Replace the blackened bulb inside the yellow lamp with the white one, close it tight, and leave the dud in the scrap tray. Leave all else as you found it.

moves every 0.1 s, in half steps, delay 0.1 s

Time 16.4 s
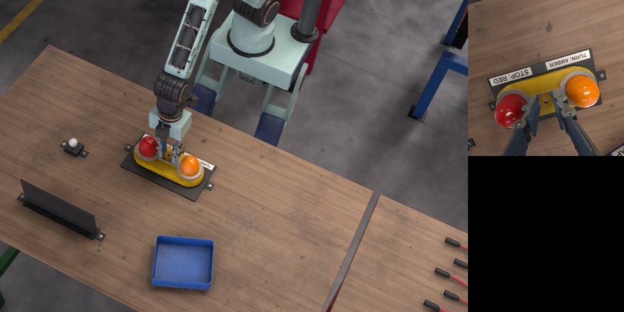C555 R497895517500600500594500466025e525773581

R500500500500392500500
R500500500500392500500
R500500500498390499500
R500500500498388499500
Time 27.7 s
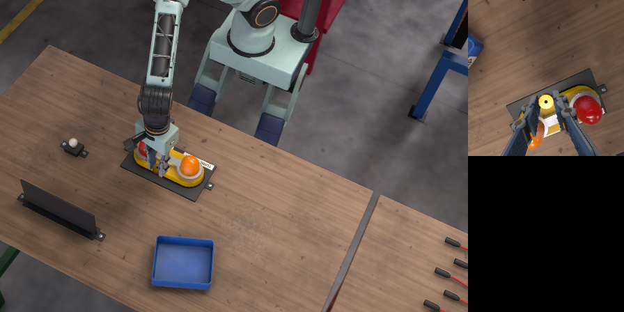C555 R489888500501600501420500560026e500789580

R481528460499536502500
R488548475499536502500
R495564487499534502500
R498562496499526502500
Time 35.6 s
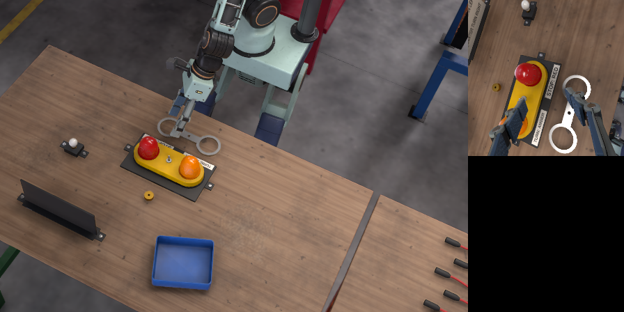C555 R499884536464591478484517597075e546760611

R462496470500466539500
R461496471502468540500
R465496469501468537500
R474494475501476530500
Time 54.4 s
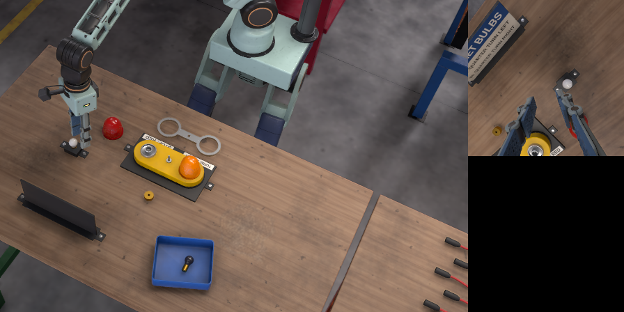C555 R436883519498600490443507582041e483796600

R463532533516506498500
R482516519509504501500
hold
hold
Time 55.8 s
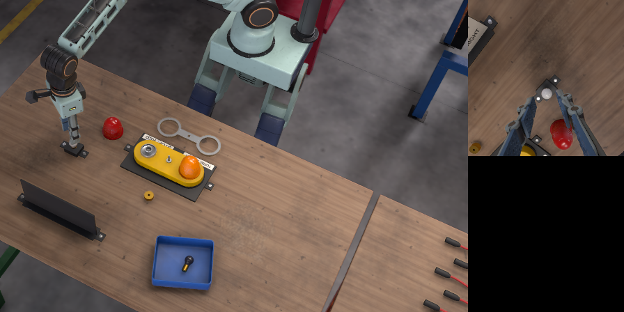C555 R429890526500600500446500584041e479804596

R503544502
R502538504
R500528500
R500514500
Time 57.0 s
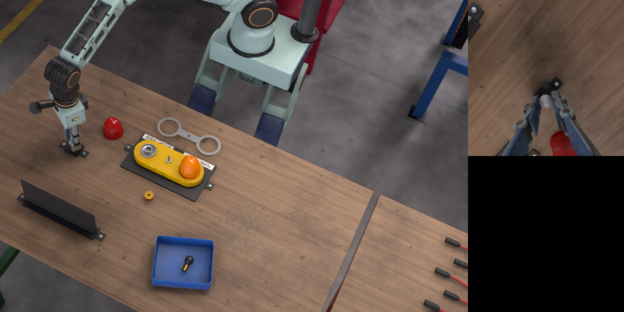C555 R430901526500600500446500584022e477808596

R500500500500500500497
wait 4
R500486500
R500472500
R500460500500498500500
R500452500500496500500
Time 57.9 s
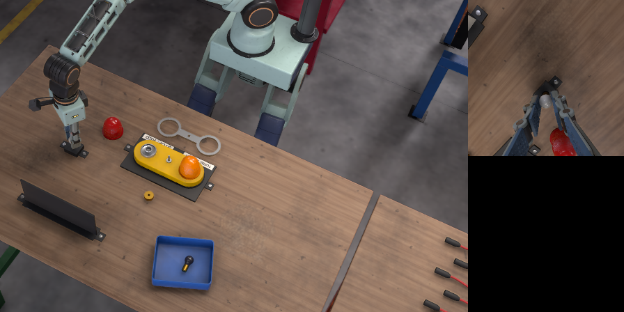C555 R430897526500600500446500584022e478806596

R508438498500490500500
R526432498500484500500
R555452496500480500500
R584480497501478498500
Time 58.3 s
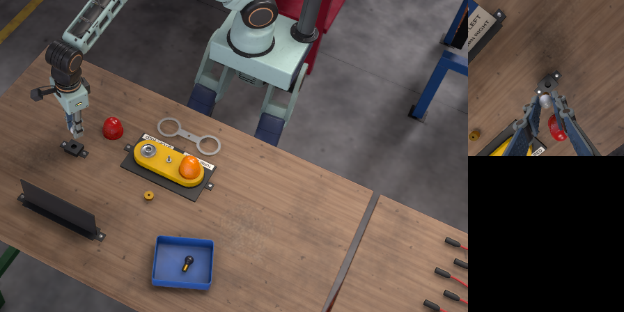C555 R434884526499600500439500579022e481801597

R601494493501478498500
R604498496500478500500e527460521
R604500496500478500500
R605500494499478497500
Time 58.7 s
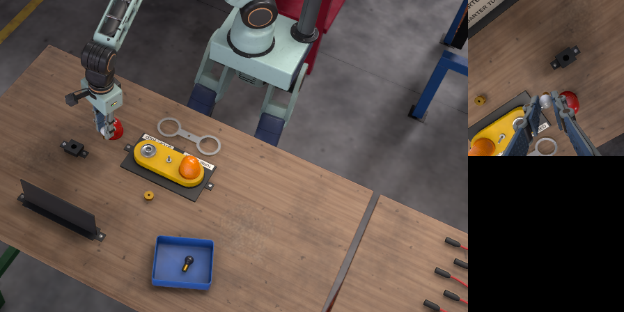C555 R456883525499600500426499567022e487790602

R605498494499478497500
R597498496501478498500
R575500495501484498500
R548500496499490497500
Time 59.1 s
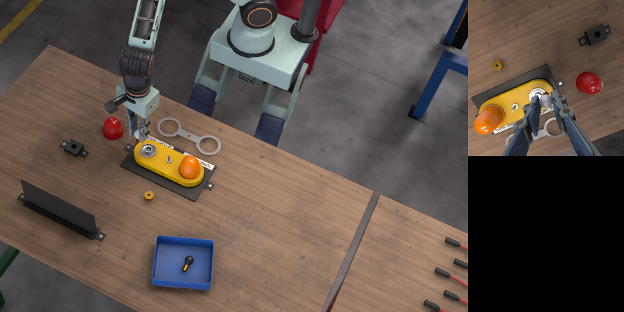C555 R478883524499600500416499554022e494783604

R523500498
hold
R500500500
hold
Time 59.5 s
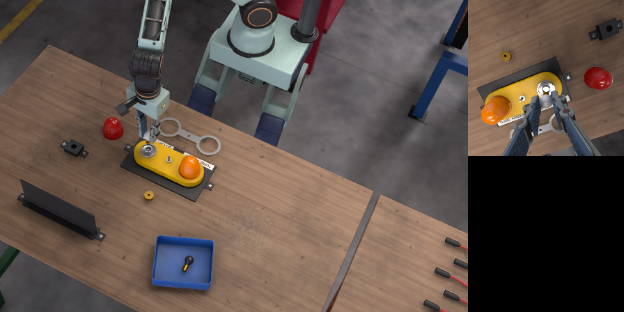C555 R482883523500600500414500552022e496781604

R499502502
R500514500
R500528500
R500534500
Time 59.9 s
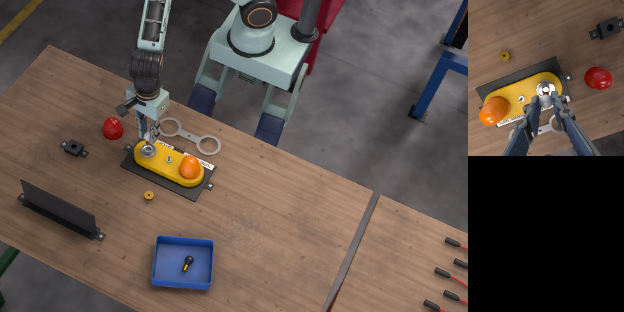C555 R482885524500600500414500552022e496782604

R500532500
R500526500
R500520500
R500518500
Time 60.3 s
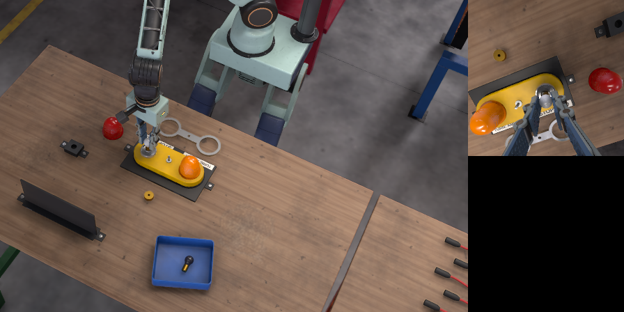C555 R482891524500600500414500552022e494784602

R500516500
R500510500
hold
hold
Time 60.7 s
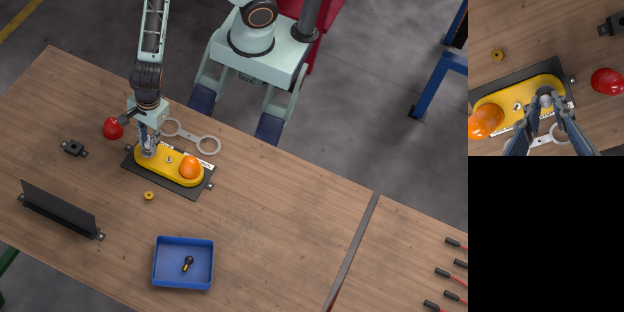C555 R482894524500600500414500552022e493785601

R497502501500516500500
R497502501500536500500
R497504501502560501500
R499504502502584501500
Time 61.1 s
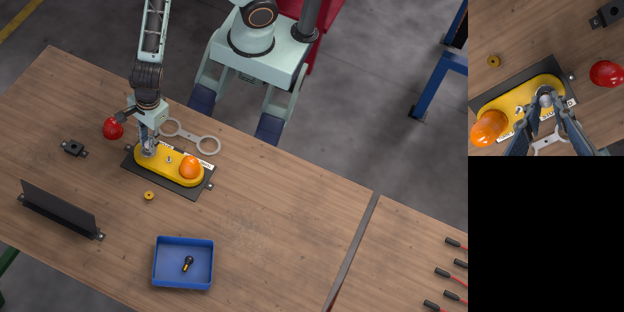C555 R482894524500600500426500567022e494784601

R499504502500596500500e523484487
R499504502500602500500
R499504502502600501500
R499504502503600499500
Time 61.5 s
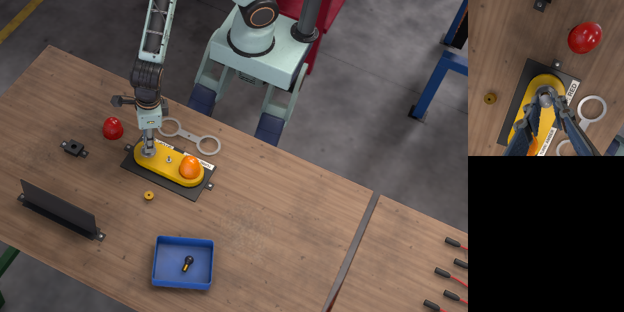C555 R482894524500600499487501599022e500780598

R499504502503598499500
R499504502502592501500
R498502503502570501500
R498500503503542499500
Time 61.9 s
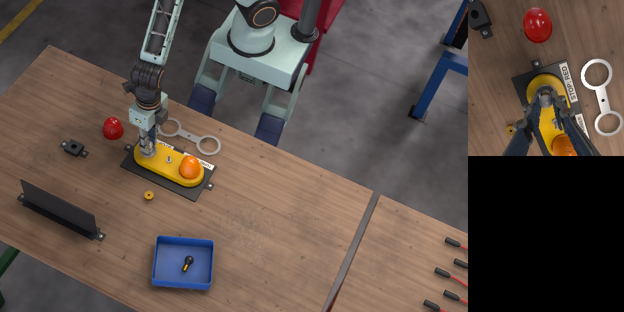C555 R482894524500600499553501585022e506777594

R499496504503522499500
R501492503
R501492503500504500500
hold
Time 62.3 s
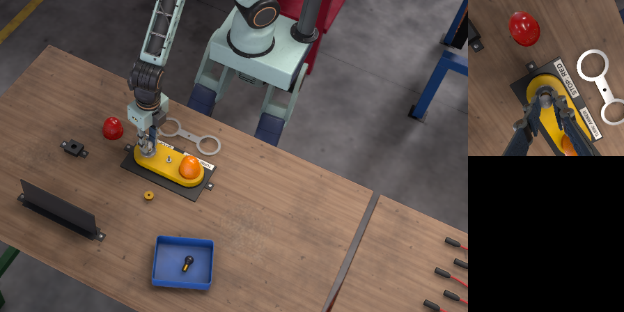C555 R482894524500600500564500577022e508777593

hold
R501492503500502500518
hold
hold
hold
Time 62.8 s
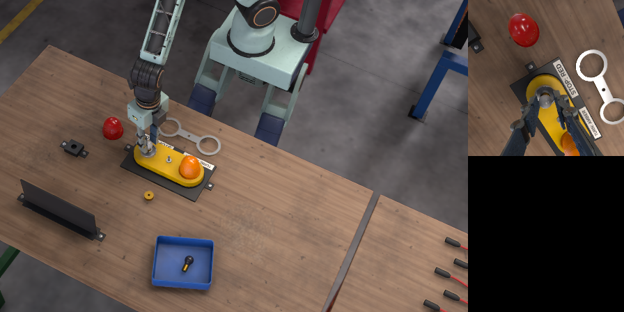C555 R482893524500600500564500577035e508776593

R498492499
R500474500
R497458501499498502500
R494446506498492506500
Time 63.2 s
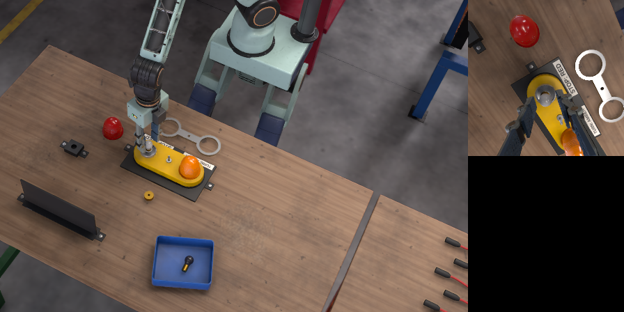C555 R482890524500600500564500577041e509775594

R485458514498482513535
R478484526498468525500
R469506532496460534500
R464514536497456537500
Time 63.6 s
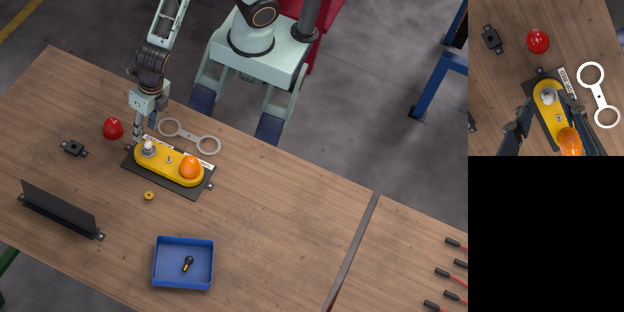C555 R479882527489599498553508585053e516770599

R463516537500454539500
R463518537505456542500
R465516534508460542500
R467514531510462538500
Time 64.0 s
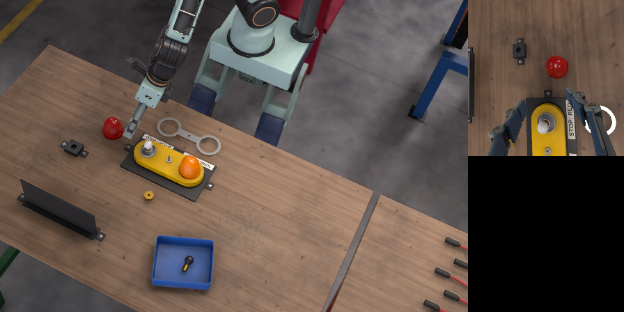C555 R471886535463592490517518597076e526765603

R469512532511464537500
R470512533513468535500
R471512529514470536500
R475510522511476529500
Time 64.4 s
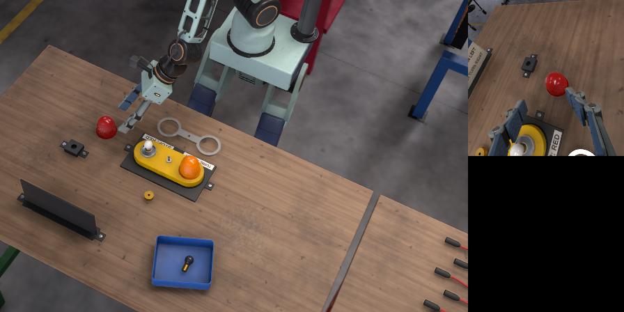C555 R464889542442580484486510599076e530764602

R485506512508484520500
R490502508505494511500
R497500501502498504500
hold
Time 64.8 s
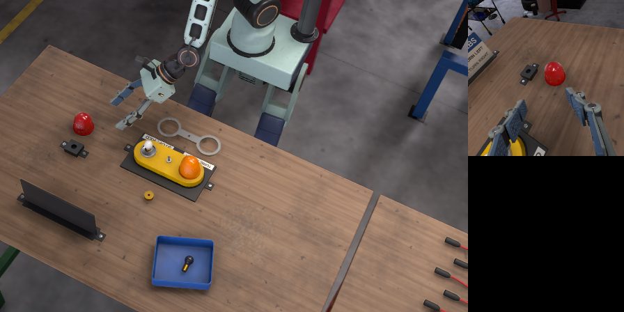C555 R460891546432571481473500596076e528766599

R500500500
R497500501
R487500501500502500500
R474500502500504500500
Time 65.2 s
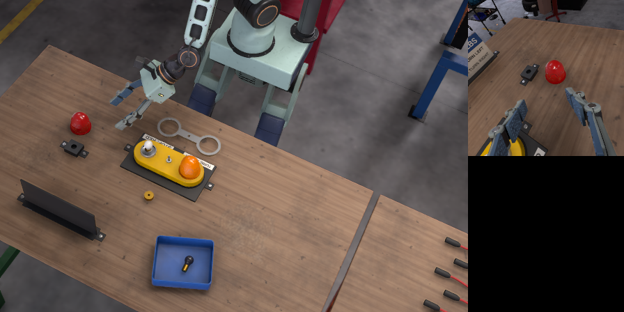C555 R460891546432571481472500596076e527766599

R454500503500506500500
R435500504500510500500
R422500505500512500500
R423500506500510500500e459516496
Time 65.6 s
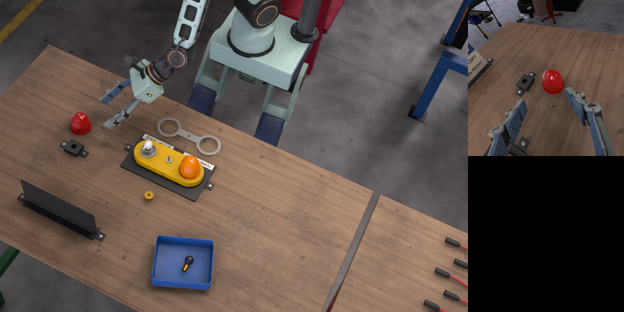C555 R451891547431571484477500597076e523767598

R441500506499508502500e468514500
R464500503e482510498
R486500500499502502500
R494498501
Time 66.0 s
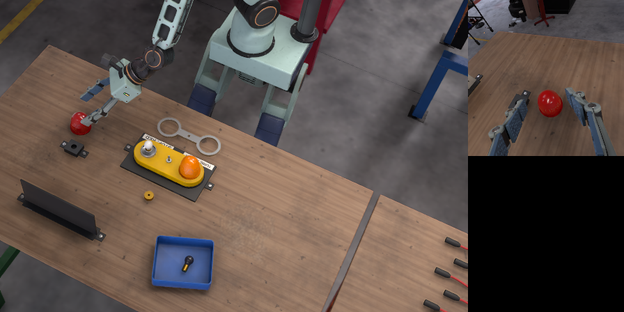C555 R438891548431571488483500599076e517770597

hold
hold
R497520498500500500493
R492540497
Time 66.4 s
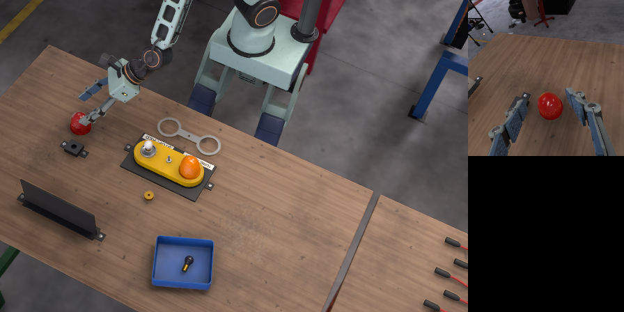C555 R437891548430571489484500599076e516770597

R488554497
R485556497
R487546498
R488530499
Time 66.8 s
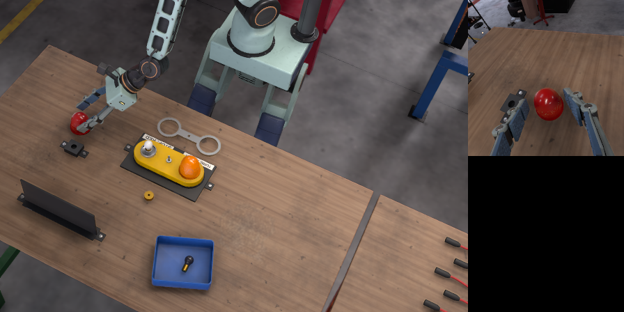C555 R434901547430571489484500599069e508777593

R496512499
hold
hold
R500500500500500500479
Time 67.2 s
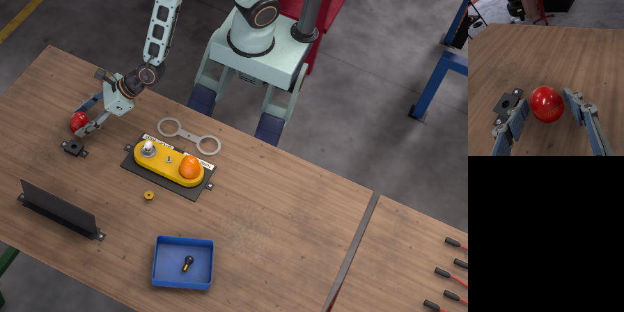C555 R433905547430571489484500599069e504779591

hold
hold
hold
hold
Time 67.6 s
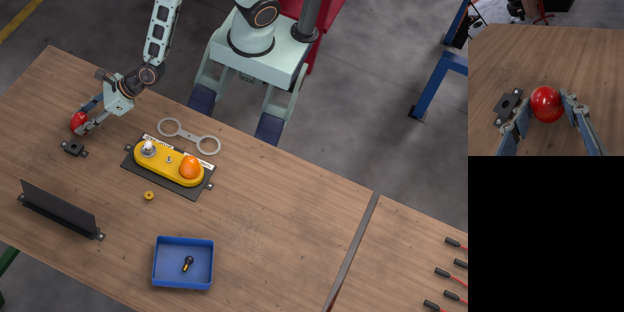C555 R433905547430571489484500599052e504779591

hold
R500500500500500500494
hold
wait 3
R500482500
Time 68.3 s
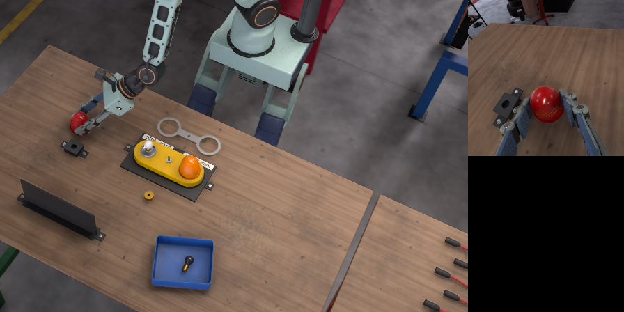C555 R433905547430571489484500599052e504779591

R499462497
R501434498
R504416498
R526416491501494498500
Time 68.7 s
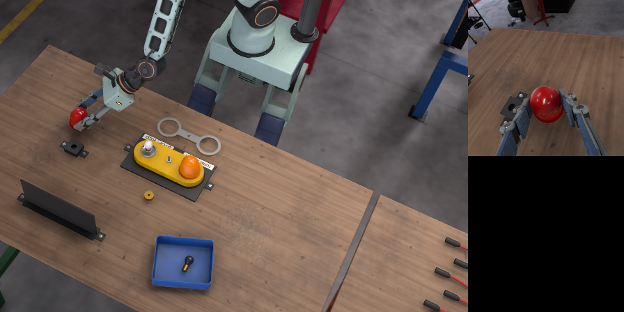C555 R433897547430571489484500599052e510775594

R549434478501488498500
R571462466501484498500
R587488460501482498500
R590500459500480500500
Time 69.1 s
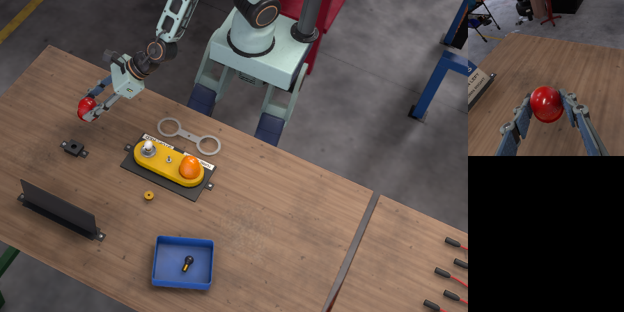C555 R443883542432572483476500597052e525766600

R593502459500478500500
R594502457501478498500
R593502459500480500500
R590502459498480499500
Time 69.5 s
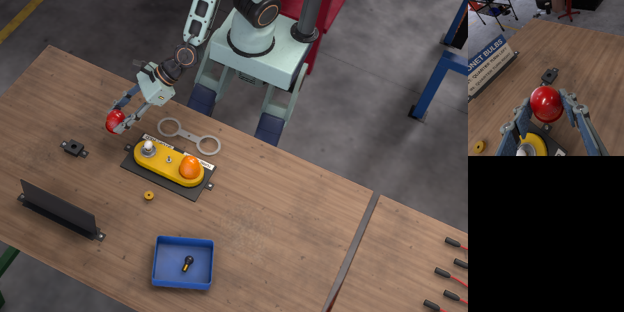C555 R463883533435571473461499592052e532764600

R585502463498480499500
R565502472500484500500
R540502481500490500500
R518500491
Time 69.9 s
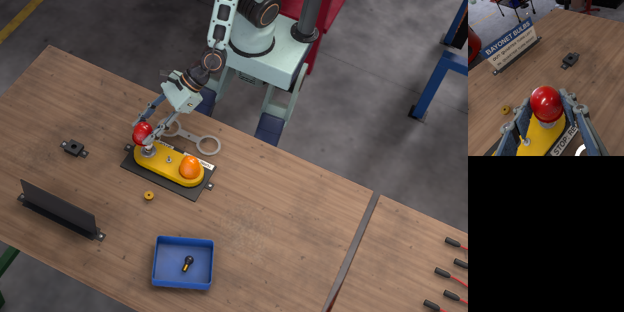C555 R481883525439571464449500586052e537763600

hold
hold
hold
hold
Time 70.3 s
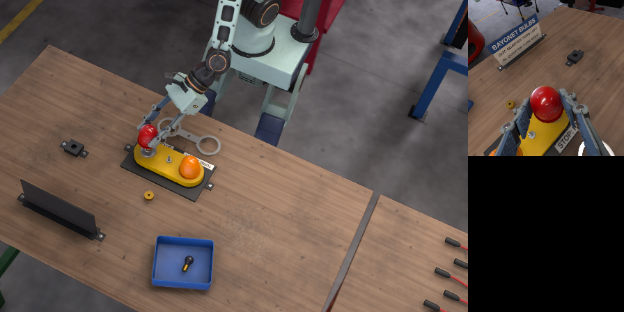C555 R484883524440571463447500585052e538763600

hold
R500516500e479506488
R500534500e465512476
R499546502
R501546503
